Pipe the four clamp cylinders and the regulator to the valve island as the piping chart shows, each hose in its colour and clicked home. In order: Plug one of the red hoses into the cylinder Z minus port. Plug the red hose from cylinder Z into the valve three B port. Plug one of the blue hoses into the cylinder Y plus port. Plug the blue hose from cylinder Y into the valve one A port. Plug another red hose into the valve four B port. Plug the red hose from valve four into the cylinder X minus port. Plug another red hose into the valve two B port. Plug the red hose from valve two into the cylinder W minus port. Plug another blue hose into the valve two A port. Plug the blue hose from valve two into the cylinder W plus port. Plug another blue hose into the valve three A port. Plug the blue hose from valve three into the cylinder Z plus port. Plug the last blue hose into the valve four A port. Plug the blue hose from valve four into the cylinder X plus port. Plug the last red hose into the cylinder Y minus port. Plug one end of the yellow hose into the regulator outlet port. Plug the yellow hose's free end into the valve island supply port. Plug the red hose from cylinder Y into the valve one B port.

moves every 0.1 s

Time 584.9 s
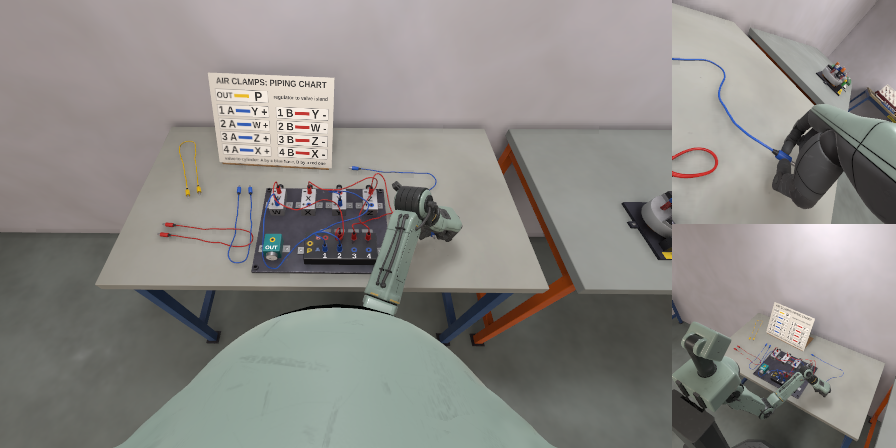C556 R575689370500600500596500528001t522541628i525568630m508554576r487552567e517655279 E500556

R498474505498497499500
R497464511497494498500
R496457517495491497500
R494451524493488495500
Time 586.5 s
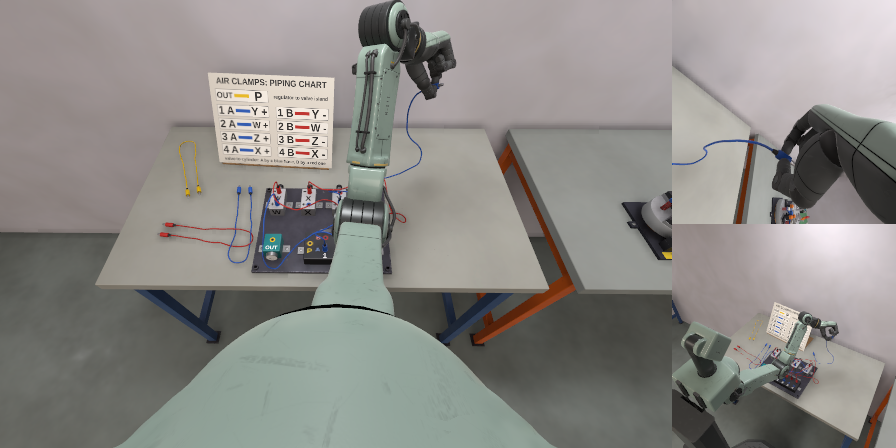C556 R563597418559581495534481592001t522541628i525568630m508554576r487552567e515616329 E500556

R491446529501484489500
R492449526502485490500
R493452522502488491500
R495457517503491493500
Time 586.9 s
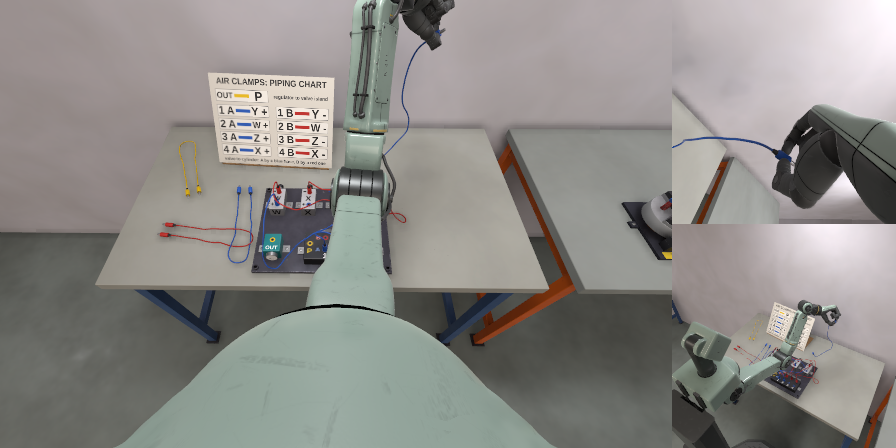C556 R560577429569572508513477596001t522541628i525568630m508554576r487552567e514603336 E500556

R497461512502493495500
R498466507501495498500
R499469503501498499500
R501471500
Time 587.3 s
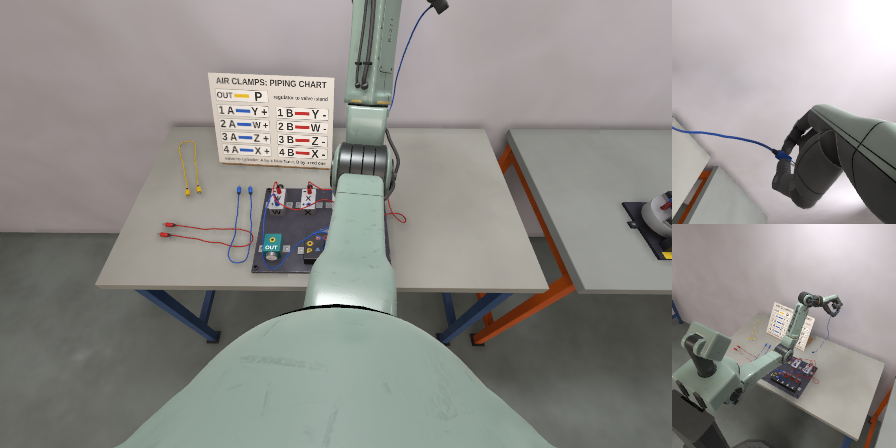C556 R559559433572568514505475597001t522541628i525568630m508554576r487552567e514593341 E500556

R500471500
R500469500501499500500
R500468500
R500465499
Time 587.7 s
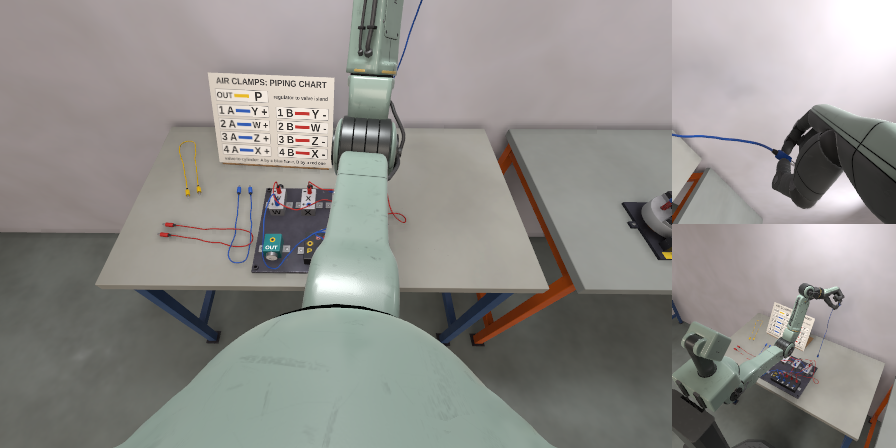C556 R560545433572568515504474597001t522541628i525568630m508554576r487552567e515582343 E500556

R500463499
R500461500
R500460500t504509496
R500460500
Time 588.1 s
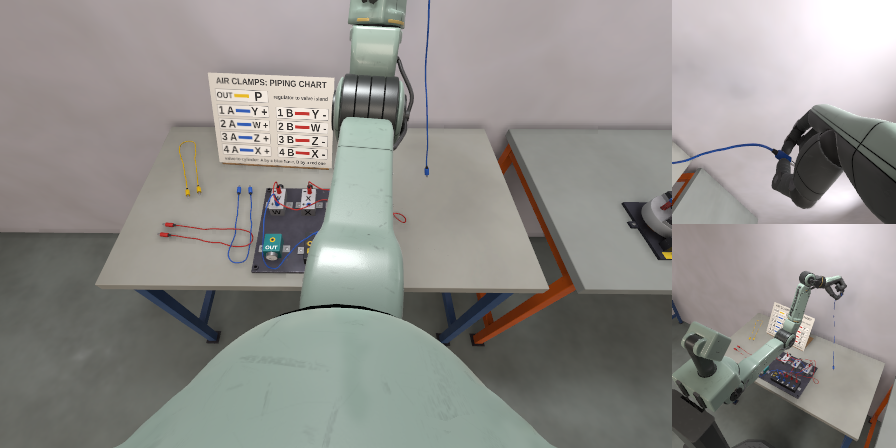C556 R560528433572568515504474597001t523541628i525568630m508554576r487552567e515566346 E500556

R500462499
R499468499
R499475500
R500482500
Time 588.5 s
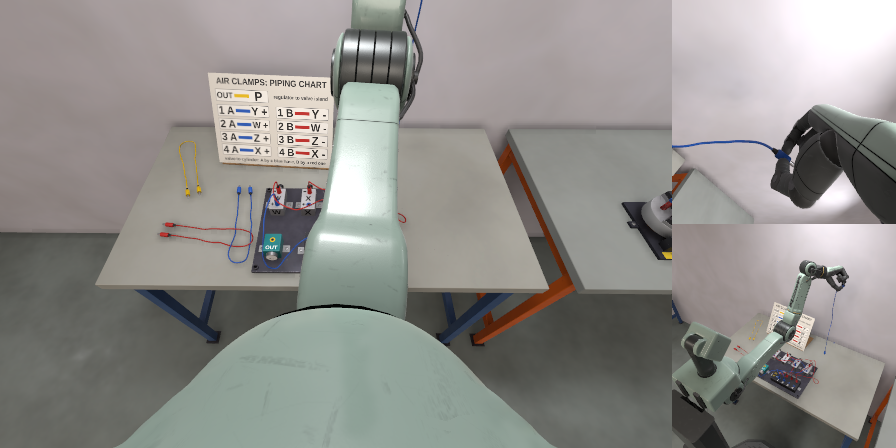C556 R559515433572568515504474597001t524541628i525568630m508554576r487552567e515552346 E500556

R500489500
R500495500
R500498500
hold
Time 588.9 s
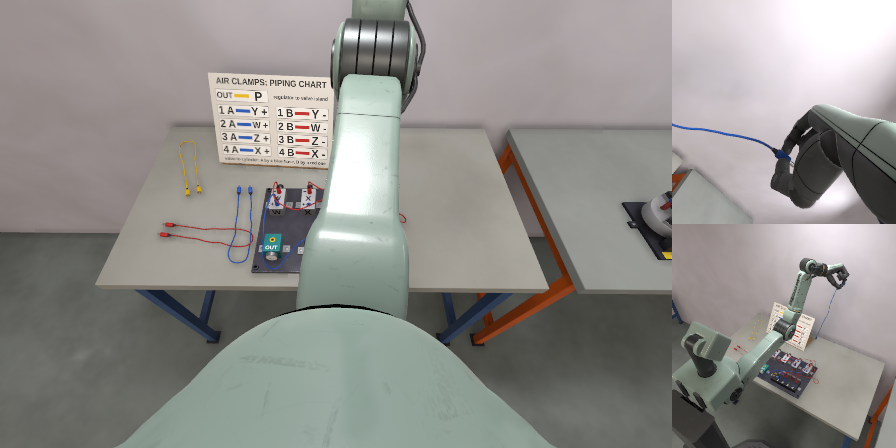C556 R559513433572568515504474597001t524541628i525568630m508554576r487552567e515549345 E500556

hold
hold
hold
hold
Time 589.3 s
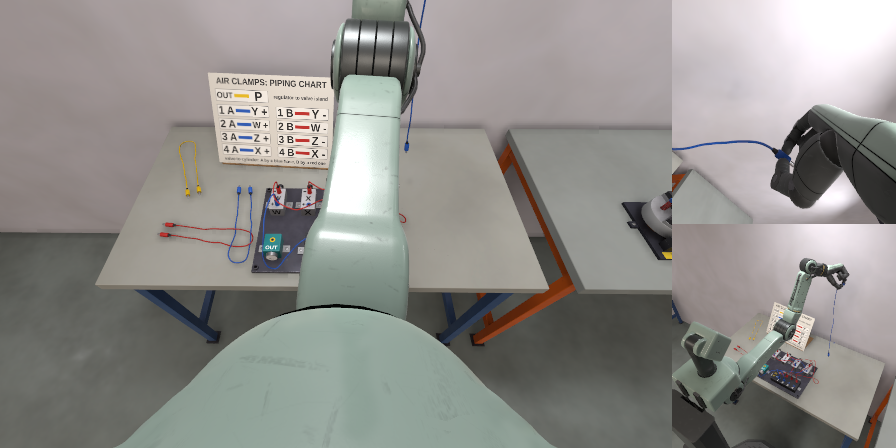C556 R559513433572568515504474596001t524541628i525568630m508554576r487552567e515549345 E500556

hold
hold
hold
hold
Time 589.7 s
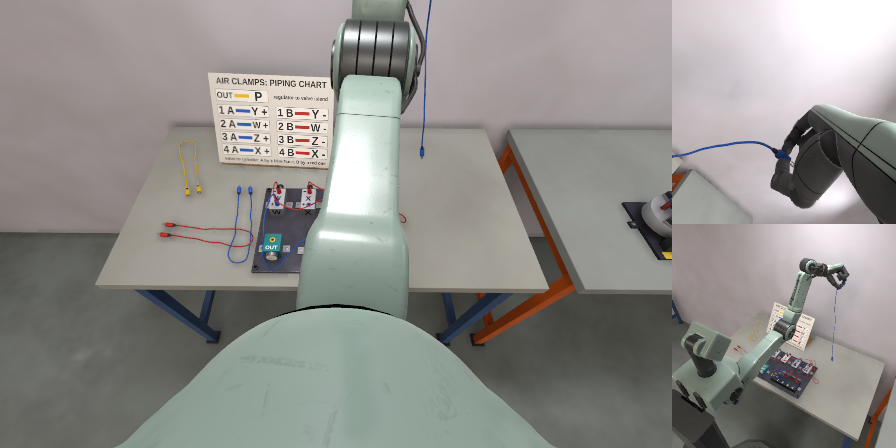C556 R559513433572568515504474596001t524541628i525568630m508554576r487552567e515549345 E500556

hold
hold
hold
hold
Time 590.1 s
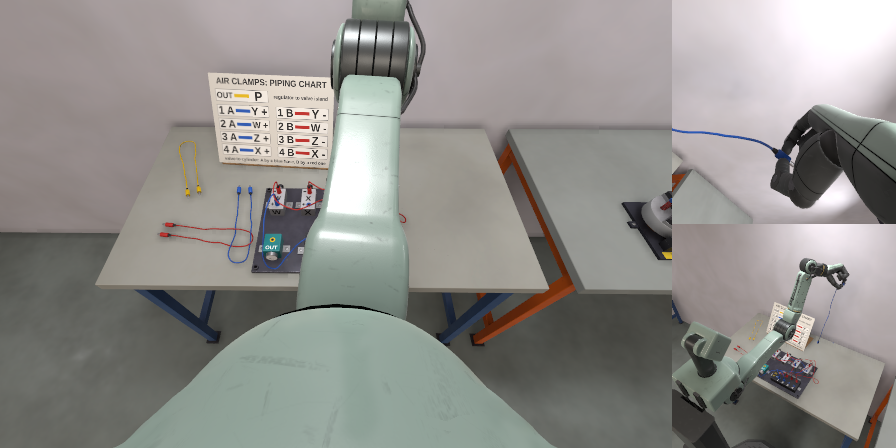C556 R559513433572568515504474596001t524541628i525568630m508554576r487552567e515549345 E500556

hold
hold
hold
hold
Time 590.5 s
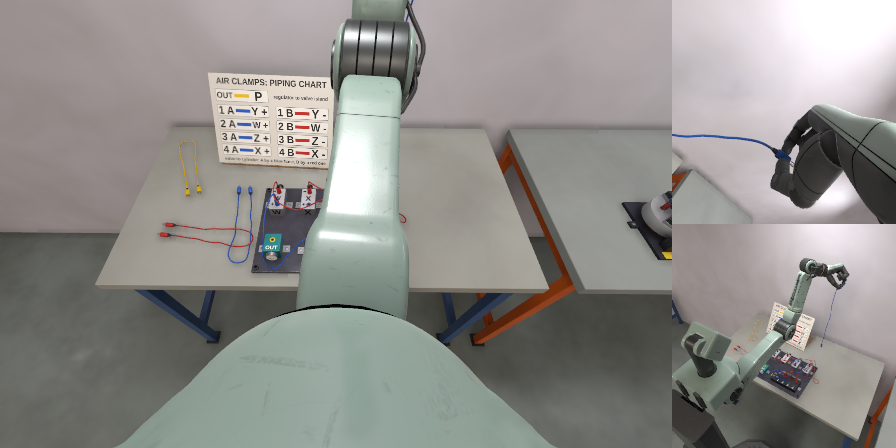C556 R559513433572568515504474596001t524541628i525568630m508554576r487552567e515549345 E500556

hold
hold
hold
Rt501509497i501490495
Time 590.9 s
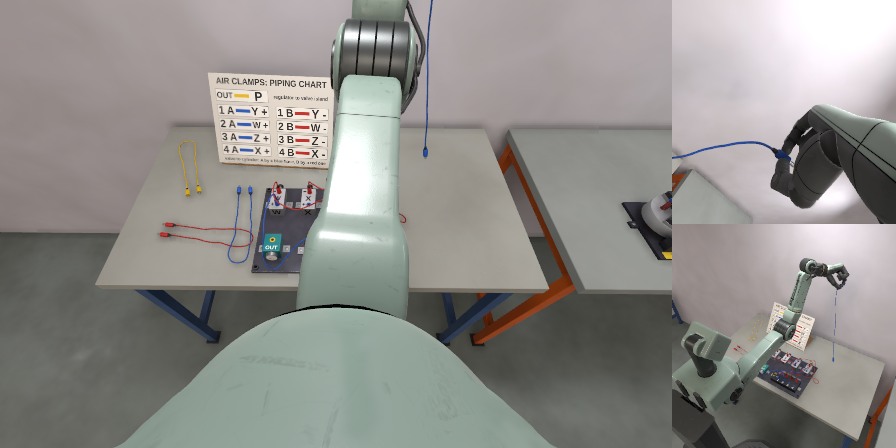C556 R559513433572568515504474596001t524541628i525568630m508554576r487552567e515549345 E500556

hold
hold
hold
hold
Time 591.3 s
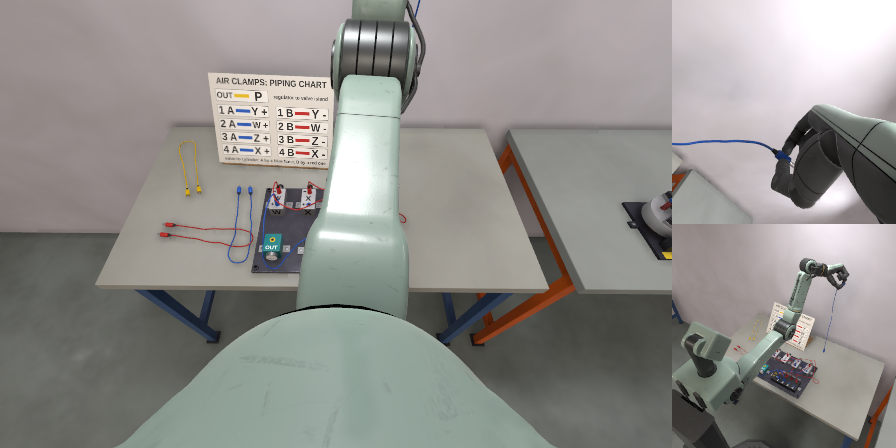C556 R559513433572568515504474596001t523540629i525567630m508554576r487552567e515549345 E500556

hold
hold
hold
hold
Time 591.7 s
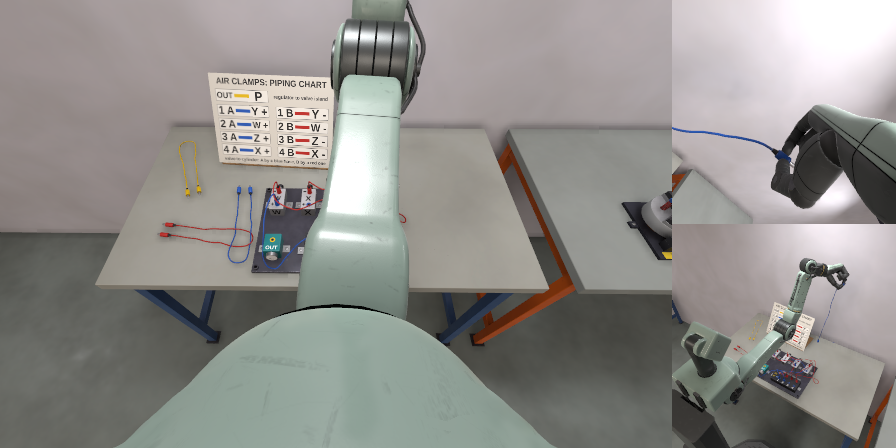C556 R559513433572568515504474596001t523540629i525567630m508554576r487552567e515549345 E500556

hold
hold
hold
hold
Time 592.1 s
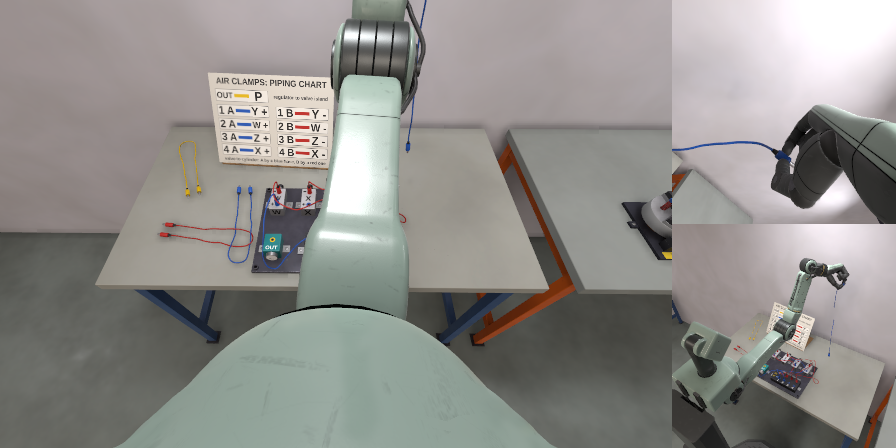C556 R559513433572568515504474596001t523540629i525567630m508554576r487552567e515549345 E500556

hold
hold
hold
hold
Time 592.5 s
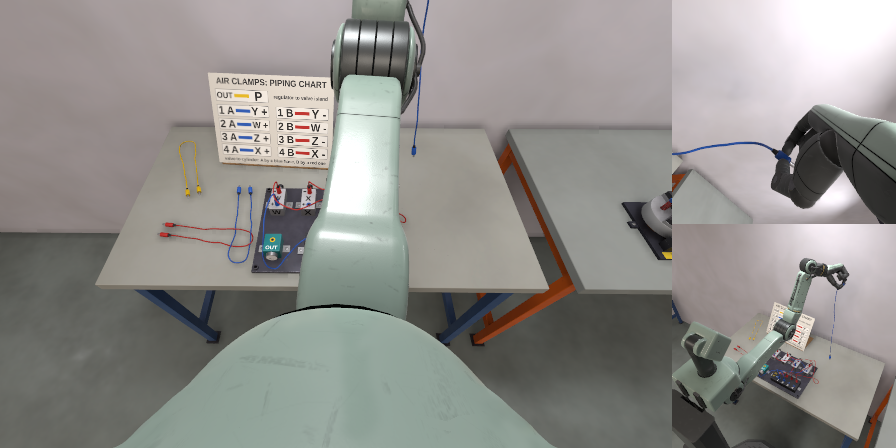C556 R559513433572568515504474596001t523540629i525567630m508554576r487552567e515549345 E500556

hold
hold
hold
hold
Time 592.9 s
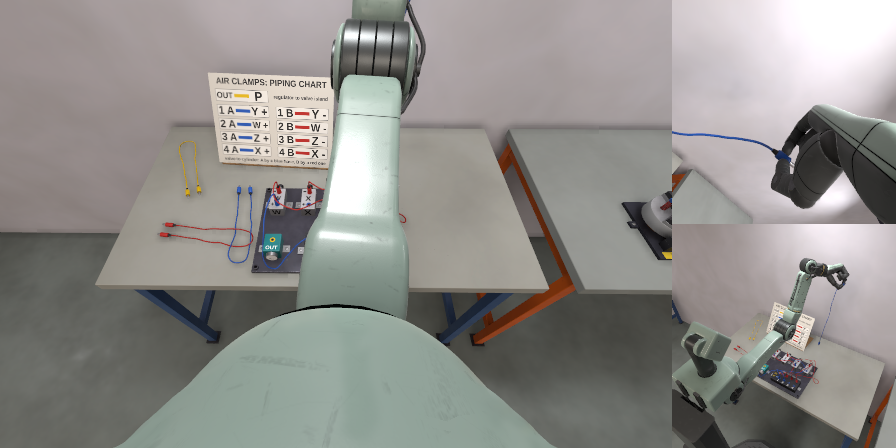C556 R559513433572568515504474596001t523540629i525567630m508554576r487552567e515549345 E500556

hold
hold
hold
hold
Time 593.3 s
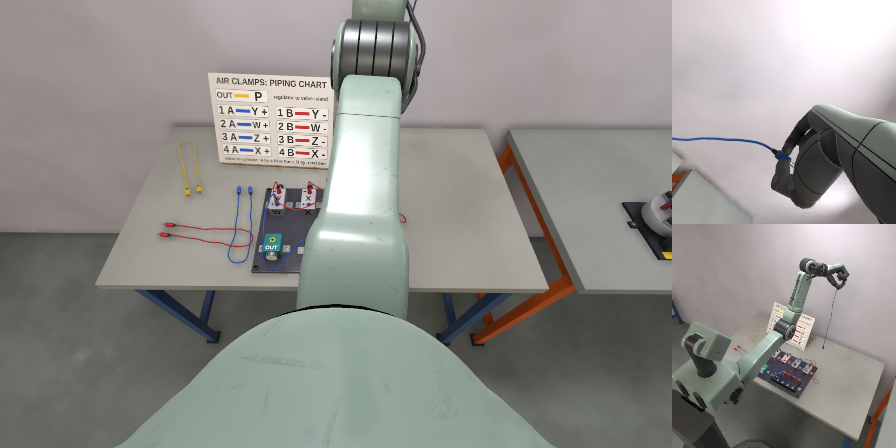C556 R559513433572568515504474596001t523540629i525567630m508554576r487552567e515549345 E500556

hold
hold
hold
hold
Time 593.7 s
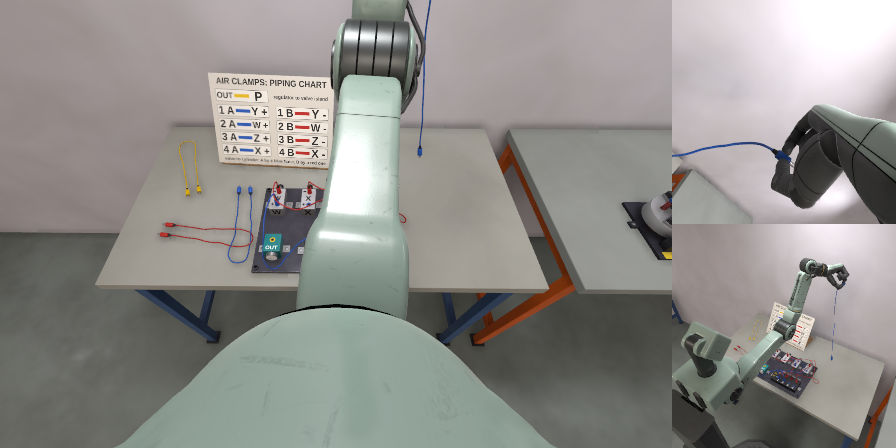C556 R559513433572568515504474596001t523540629i525567630m508554576r487552567e515549345 E500556

hold
hold
hold
hold
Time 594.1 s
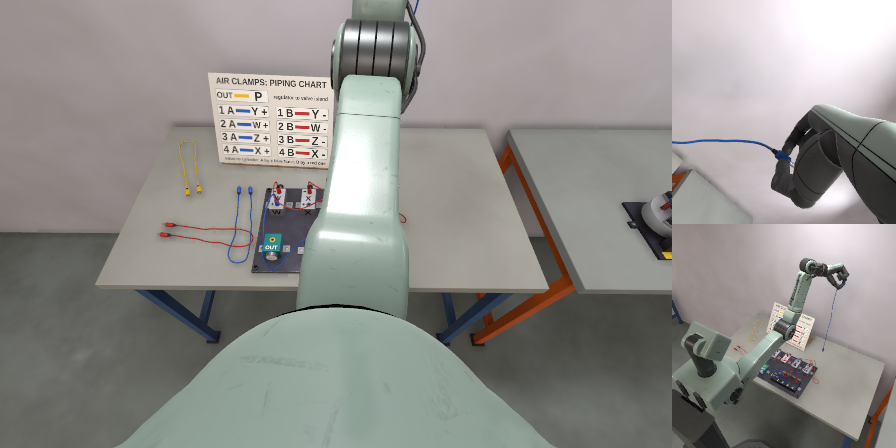C556 R559513433572568515504474596001t523540629i525567630m508554576r487552567e515549345 E500556

hold
hold
hold
hold
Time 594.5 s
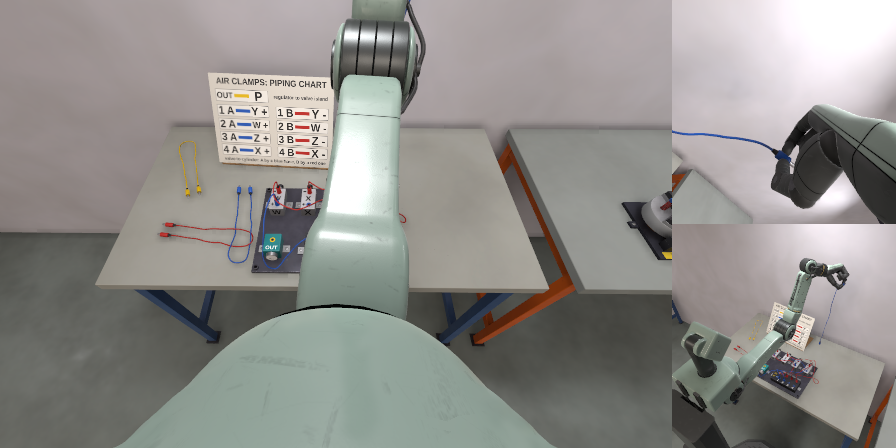C556 R559513433572568515504474596001t523540629i525567630m508554576r487552567e515549345 E500556

hold
R501500499500501500500
R503500496
R510500490500502500500
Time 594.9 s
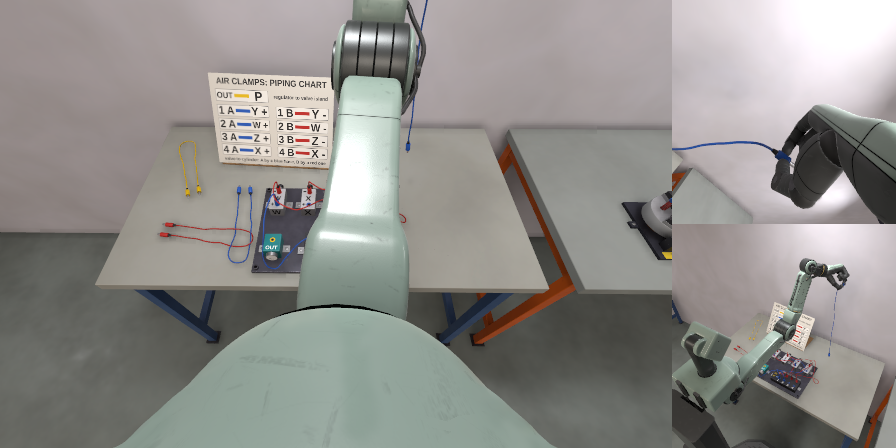C556 R561513431572568514505474596001t523540629i525567630m508554576r487552567e515549345 E500556

R517501483500503500500
R521505479500504500500
R522508478500505501500
R523510477499505501500
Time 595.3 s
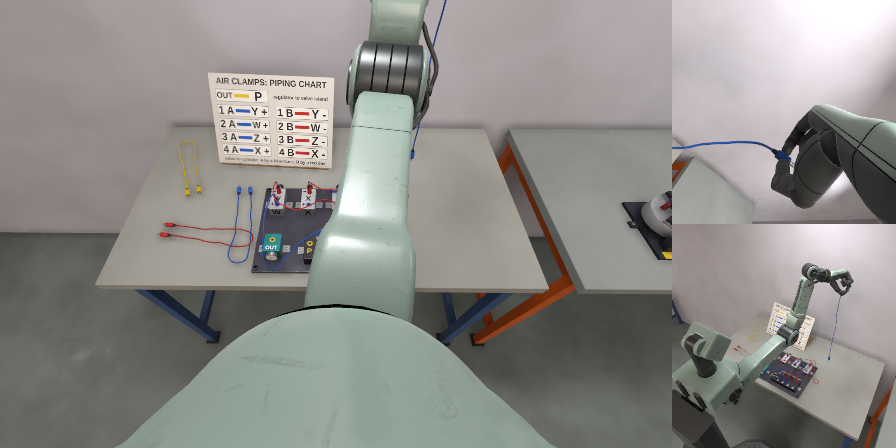C556 R570515422572569510511474596001t523540629i525567630m508554576r487552567e520555345 E500556

R523512476499505500500
R525514474499505500500
R528515472500506500500
R531516469500507500500
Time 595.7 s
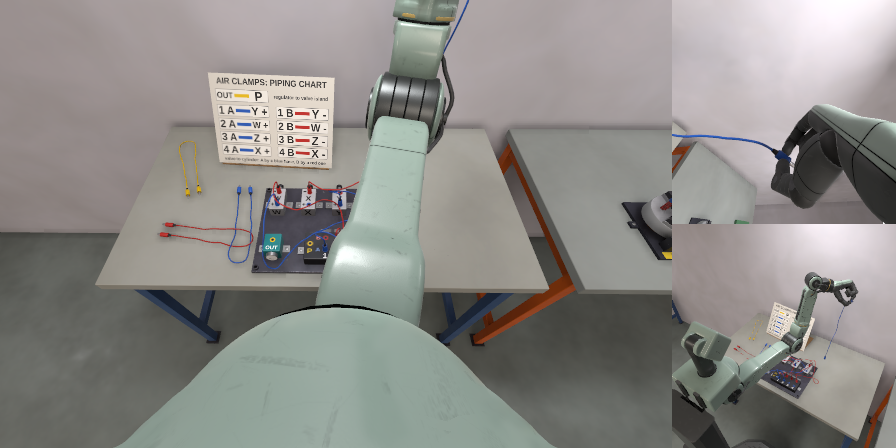C556 R582522410573568505519473595001t523540629i525567630m508554576r487552567e528565343 E500556

R533517467499507500500
R534517465499507500500
R535516464499507500500t502511495i502491495
R533515466499507501500
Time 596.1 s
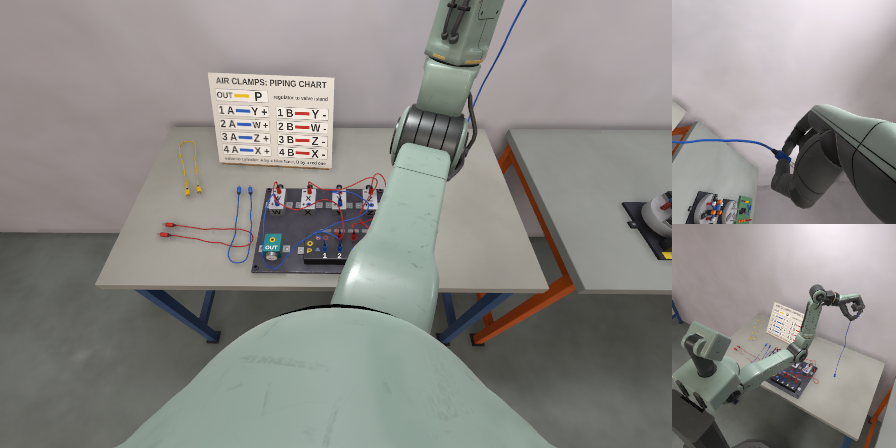C556 R597529394573568497528474592001t523541629i525567630m508554576r487552567e538575339 E500556

R531515469499507501500
R527516472499506500500
R523517474500506500500
R517518476500505500500
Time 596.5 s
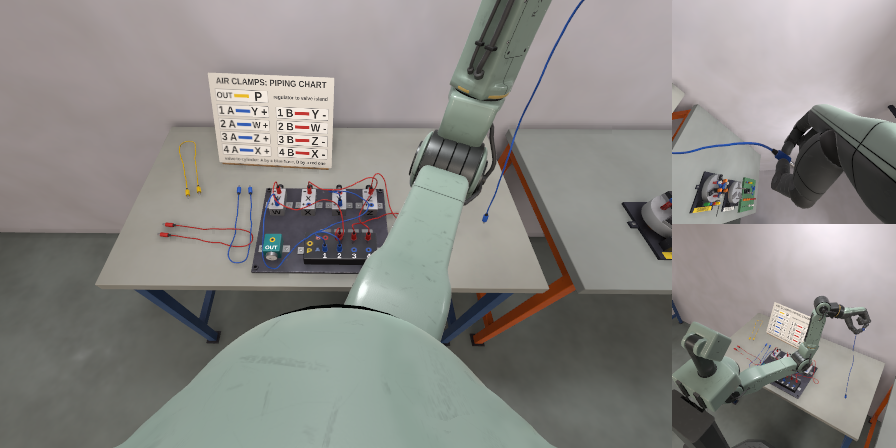C556 R608537381572569491536474589001t523541629i525567630m508554576r487552567e547583334 E500556

R512518477499504500500
R506520479499504500500
R501522482500504500500
R495525485500503500500
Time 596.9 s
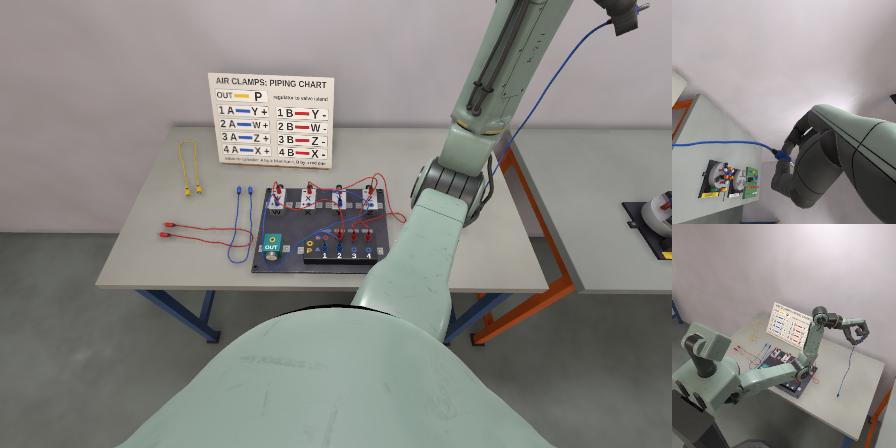C556 R611545373572568488540474588001t523541629i525567630m508554576r487552567e549593330 E500556

R490527487499502501500
R486530488499502501500
R482532490500502500500
R475534493
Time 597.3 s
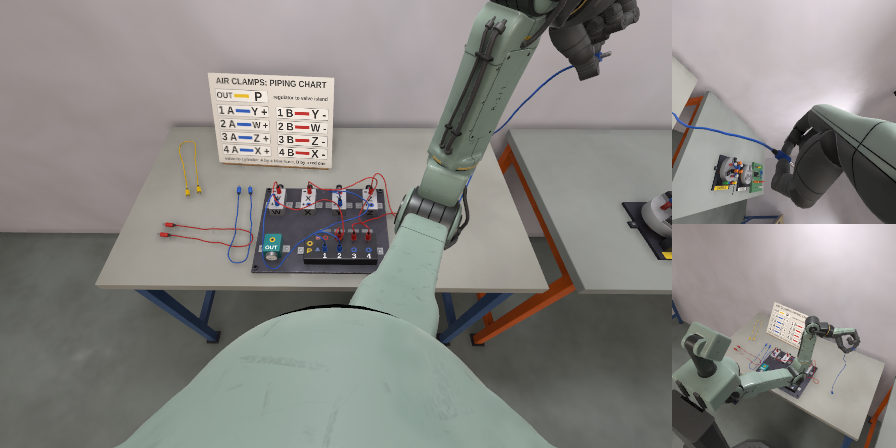C556 R605558367572568486542473587001t523541629i525567630m508554576r487552567e543606326 E500556

R467535494
R459535494
R453535493
R450535493
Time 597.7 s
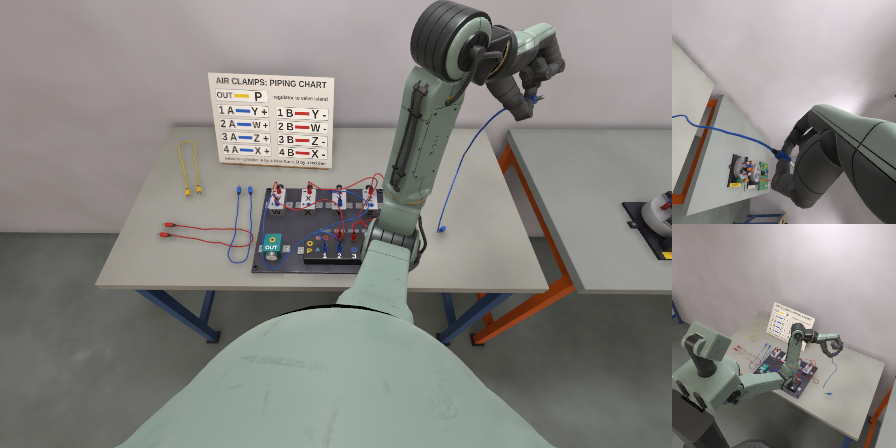C556 R588574364572568486542473587001t523541629i525567630m508554576r487552567e529622321 E500556

R451535493
R453536495499500502500
R455535498499498504500
R458534502500496506500
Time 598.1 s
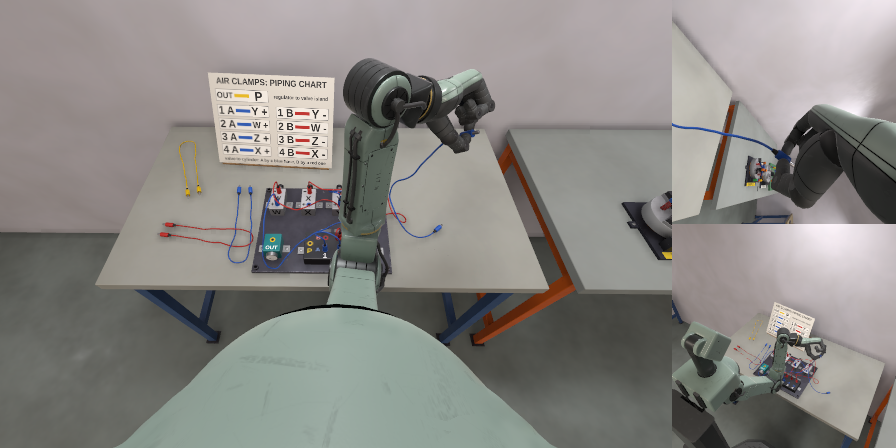C556 R567590362571570487541474587001t523541629i525567630m508554576r487552567e513635313 E500556

R461534507500494508500
R468533512500492511500
R475532516500491513500
R485533519500491513500
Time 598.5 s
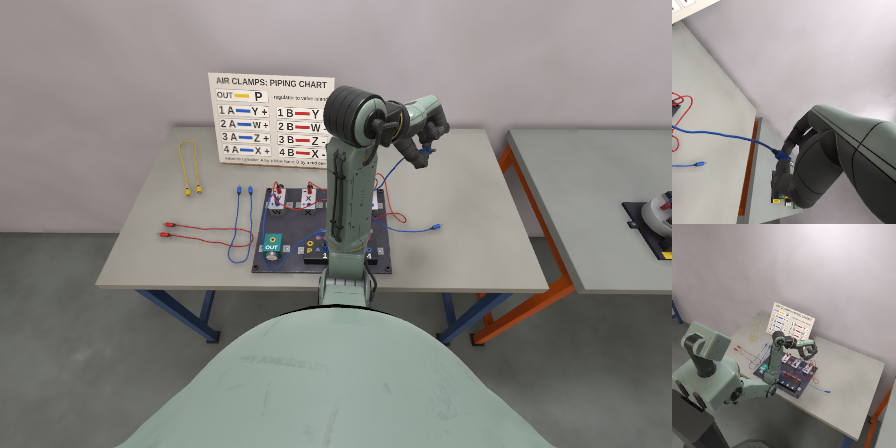C556 R551607368559581496533480592001t523541629i525567630m508554576r487552567e508642306 E500556

R495534520500490513500
R506535521500490514500
R515535522500491514500
R523536522499491513500
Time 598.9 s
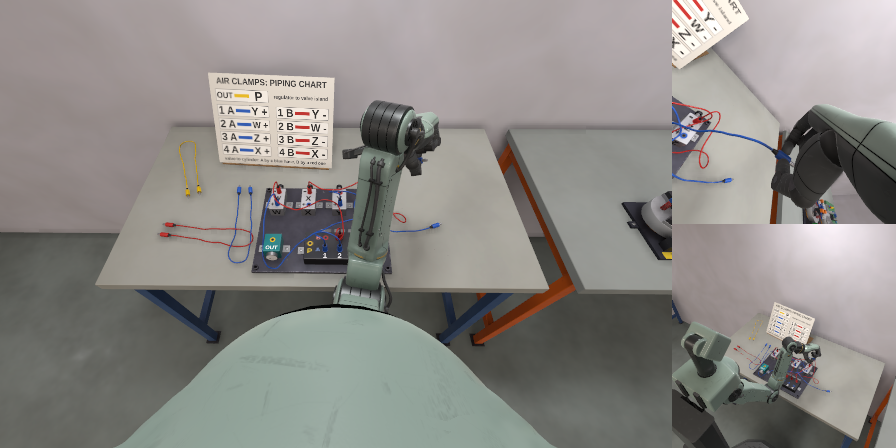C556 R553623378542591502523487596001t523541629i525567630m508554576r487552567e515645301 E500556

R527537522499491512500
R529538520500492511500
R530538518500493511500
R530539515500494510500
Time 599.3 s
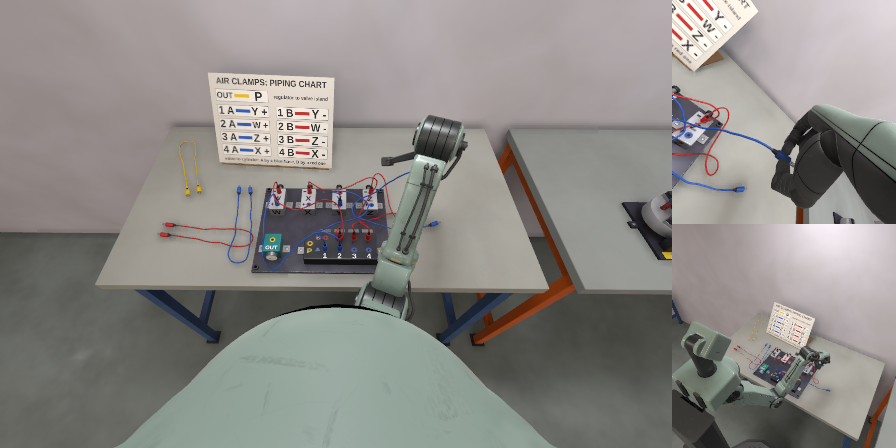C556 R563638386528596503515493599001t523541629i525567630m508554576r487552567e525645297 E500556

R531540513500494508500
R532541511500495507500
R533541510500496507500
R533542509500495507500
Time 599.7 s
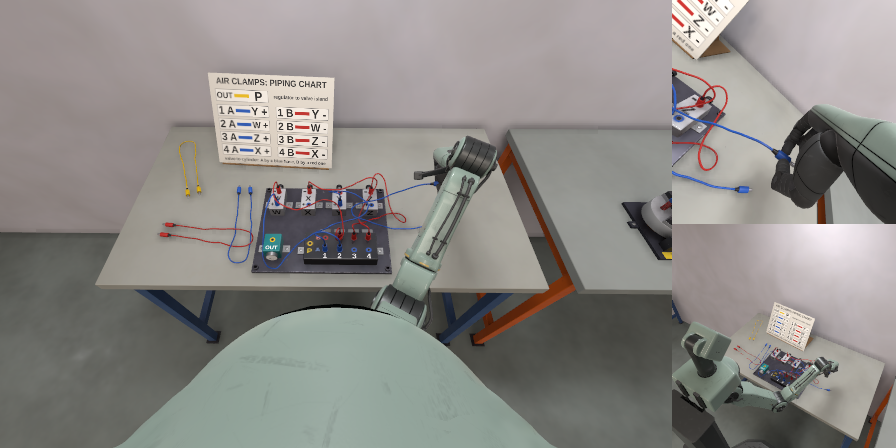C556 R576657391516599502508496600001t523541629i525567630m508554576r487552567e532644295 E500556

R533541509500495507500
R532538509499496506500
R530536508499497505500
R528533507500497505500
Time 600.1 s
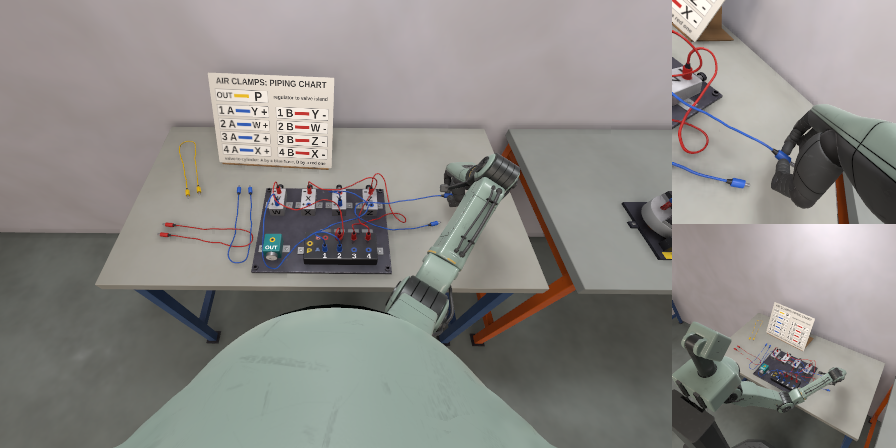C556 R591677395505600500501500600001t523541629i525567630m508554576r487552567e542639297 E500556

R527531506500498504500
R526528505500498503500
R524526504
R523523503501499501500
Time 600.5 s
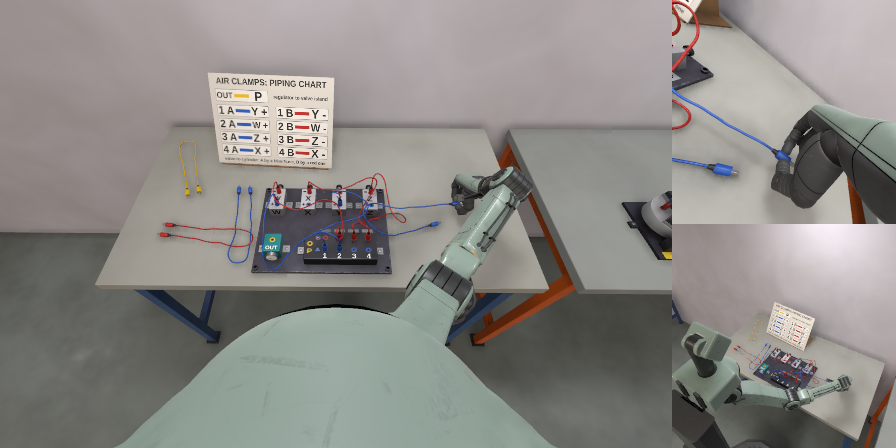C556 R601690397500600499498501600001t523541629i525567630m508554576r487552567e550631301 E500556

R520521502
R517519501
R512516500
R507511500
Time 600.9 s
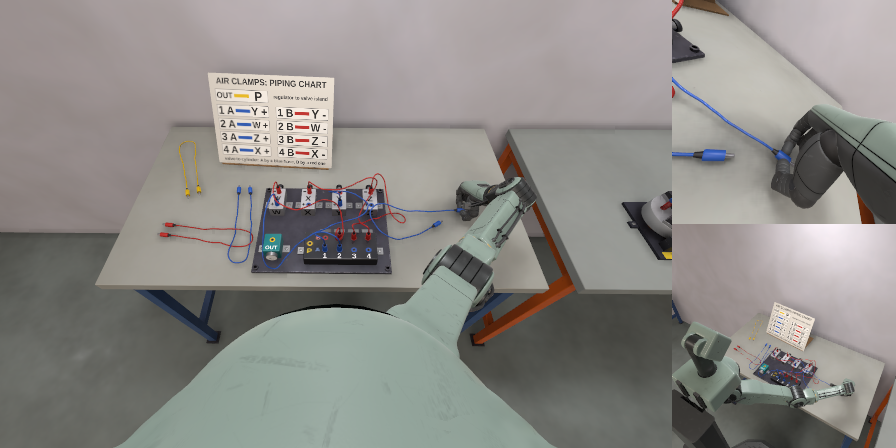C556 R607698397499600499497501600001t523541629i525567630m508554576r487552567e557622305 E500556

R504507500
R502503500
hold
R500500500
hold
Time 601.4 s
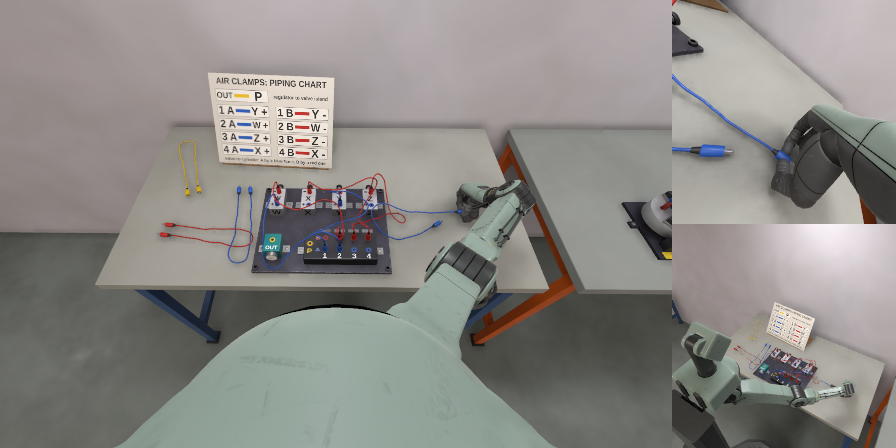C556 R608699397500600500497500600001t523541629i525567630m508554576r487552567e558621305 E500556

hold
Rt501506498i500495498
Rt500501500i500499500
Rt500499500i500501500
hold
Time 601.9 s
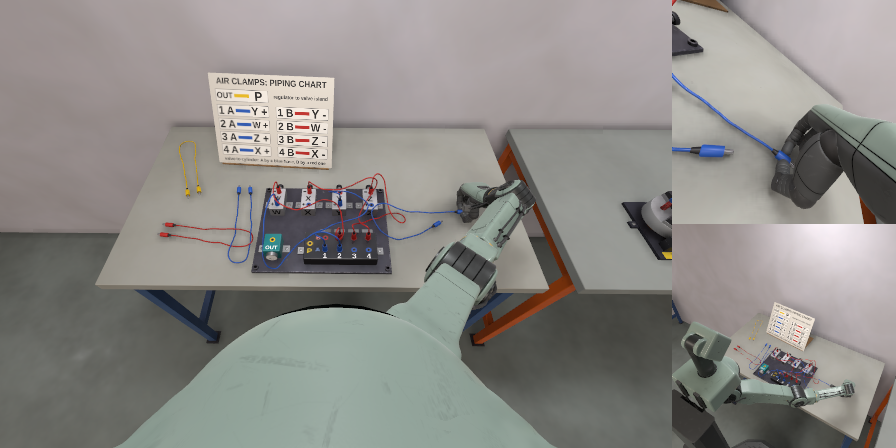C556 R608699397500600500497500600003t523539629i525568631m508554576r487552567e558621305 E500556

Rt500499499i500501499
hold
Rt501495500i500504500
Rt500492501i499510500m500499506r500498505
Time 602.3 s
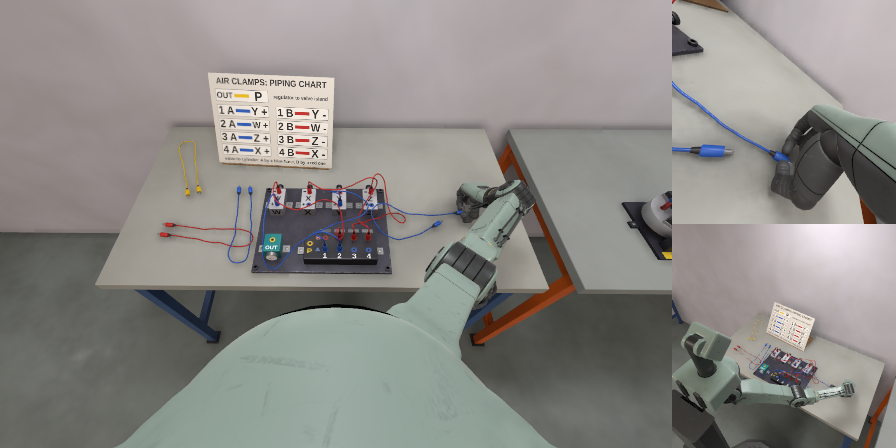C556 R608699397500600500497500600005t523538628i525570630m508554576r487552567e558621305 E500556

Rt500494500m500498509r500496508
Rt499499500m500499510r500497509
Ri499502500m500500507r500499507
Rm500500505r500500505
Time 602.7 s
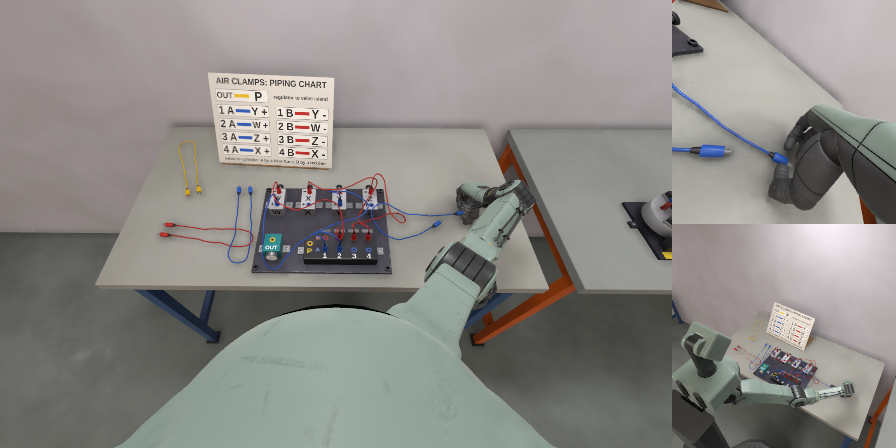C556 R608699397500600500497500600014t523533629i524579630m508553585r487548576e558621305 E500556

hold
Rm500500502
hold
hold
R500498500
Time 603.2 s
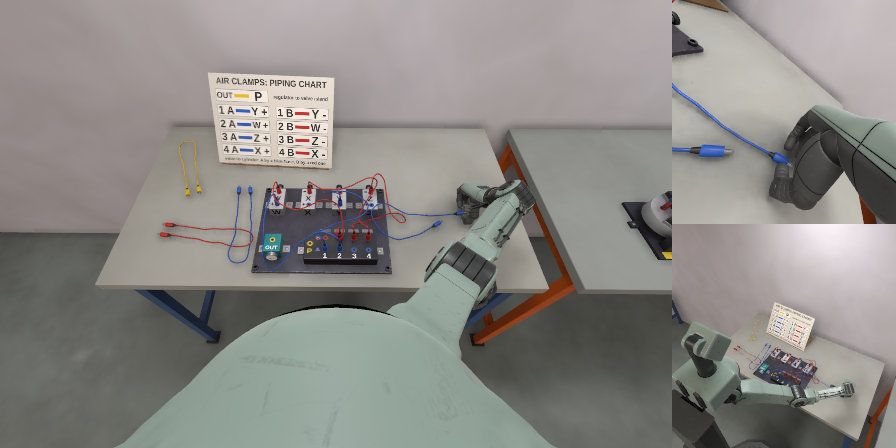C556 R608699397500600500497500600013t522534629i523579630m508553589r487548579e558621305 E500556

R500493500
R501487500
R504480500
R508476500
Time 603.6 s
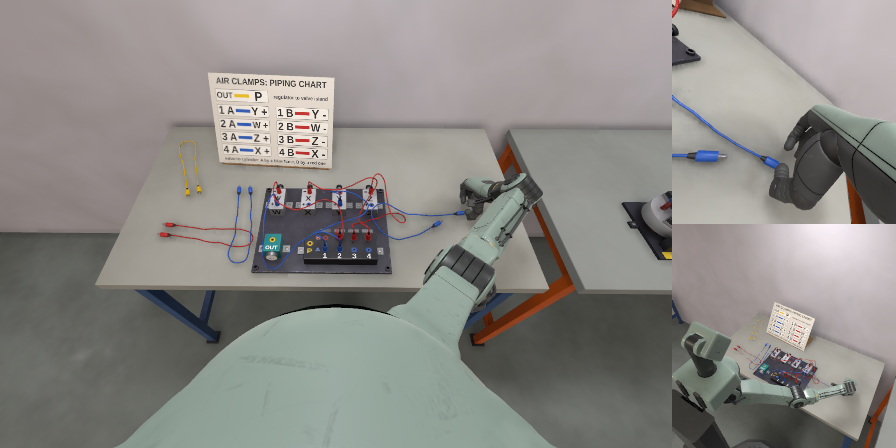C556 R609692398500600500497500600013t522534629i523579630m508553589r487548579e558622305 E500556

R510475500
R510478500
R508484500
R505491500
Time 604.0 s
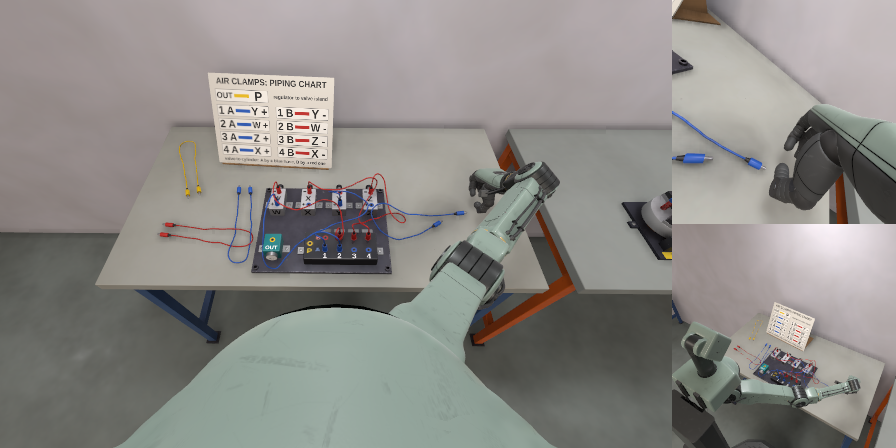C556 R613684398500600500497500600013t522534629i523579630m508553589r487548579e560619305 E500556

hold
hold
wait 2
Rt500499501i499501502
Rt501493509i498509511
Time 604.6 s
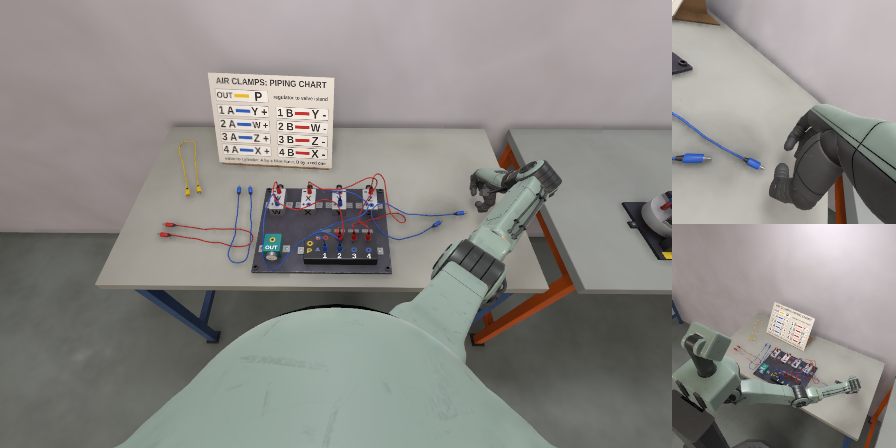C556 R613683398500600500497500600014t522533630i523580632m508553589r487548579e561619305 E500556

Rt500478518i496526519
Rt500463518i497534516
Rt499466510i499530507
Rt498476501i500521499
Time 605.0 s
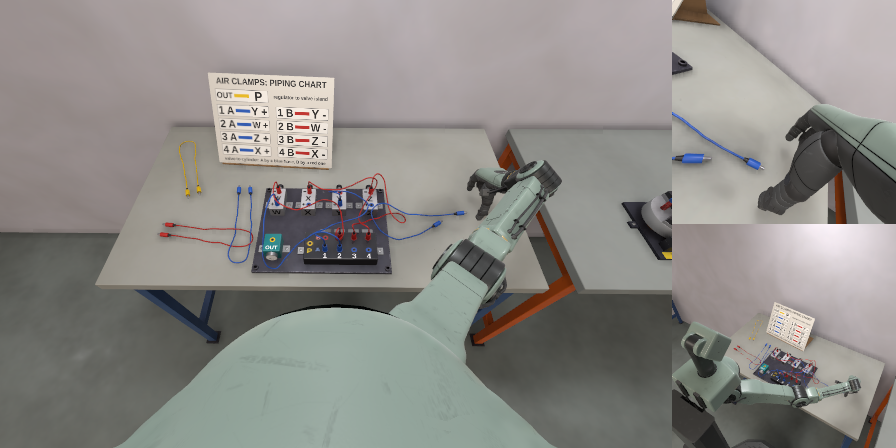C556 R613683398500600500497500600070t522496649i519618650m508553589r487548579e561619305 E500556

Rt498489498i501510498
Rt498494499
hold
Rt500500501i500499501
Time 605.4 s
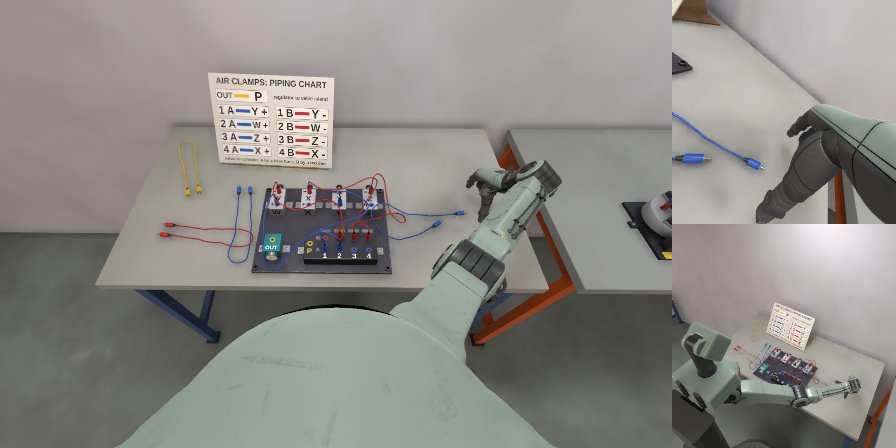C556 R613683398500600500497500600082t520487648i520624648m508553589r487548579e561619305 E500556

R498499499500499499500t500510501i500490502
R494499498500497498500t500511501i500487502
R489497496501493496500t500512501i500486501
R483494493501490494500t500509501i500489500
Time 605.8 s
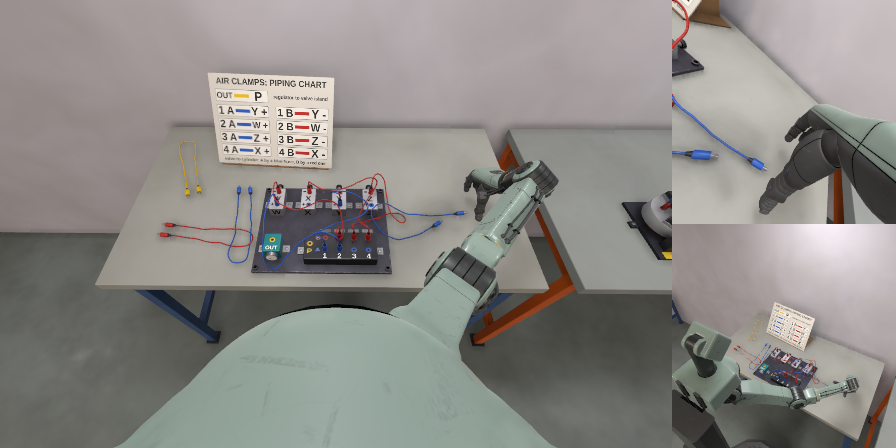C556 R610682396505600501490500599062t520500651i520610650m508553589r487548579e558623304 E500556

R477492490502487492500t500505499i500489500
R471492488503484491500t499502498i499489500
R468493486503483491500t499505499i499489500
R466493485503483491500t500508500i500489500
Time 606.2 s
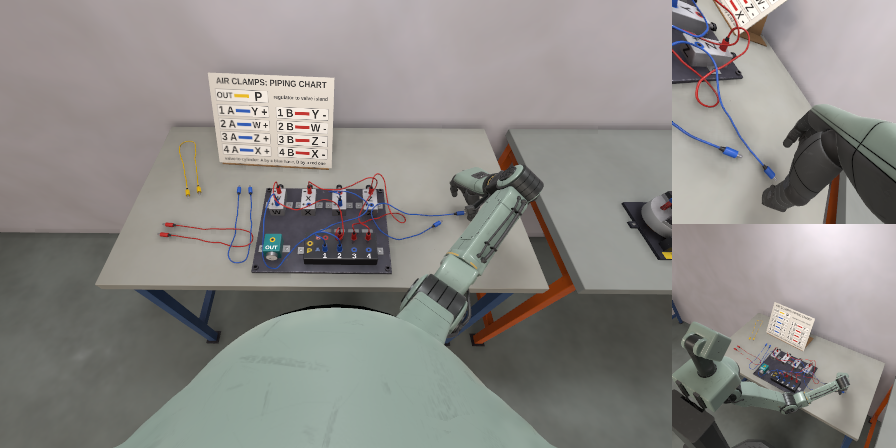C556 R598678391518598509466498594049t519506649i519596650m508553589r487548579e548636296 E500556

R469495486503484492500t500510500i500489500
R475497489503487494500t500511500i500489500
R481499492503490496500t500510500i501489500
R488499495502494498500t500510500i500494500
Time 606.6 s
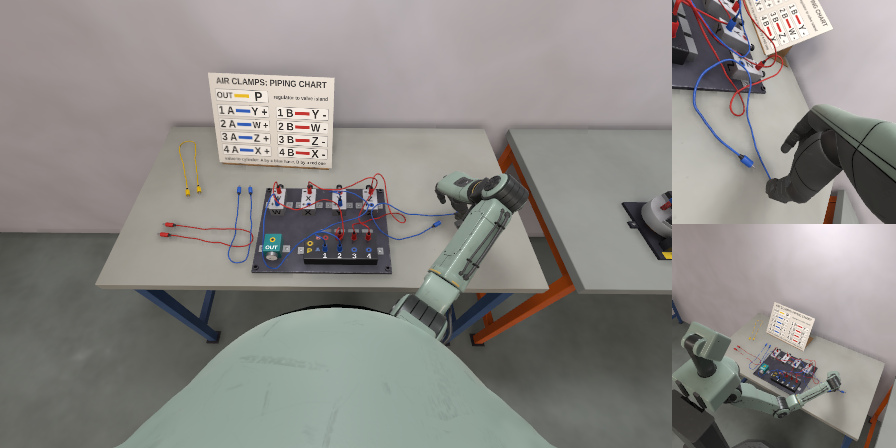C556 R588677387525595518450497586030t519518649i520583650m508553589r487548579e541644289 E500556

R494500497500497499500t500511500i501493500
R498500499t500511500i500495500
Rt500511500
Rt500501499i500497499
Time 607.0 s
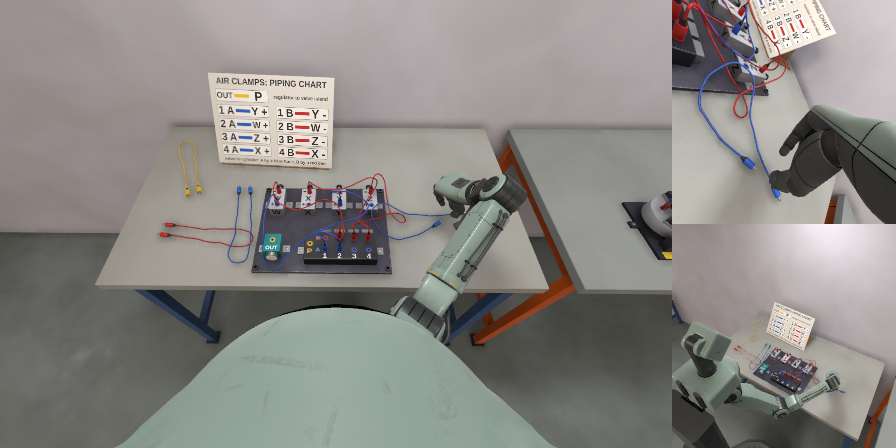C556 R587677386526595518448498586015t519531649i520577650m508553589r487548579e540645289 E500556

Rt501506498i501492498m500500499r500500499
Rt500502500i500499500m499500500r500500501
Ri500502501
Rt500502501m500500501r500500501
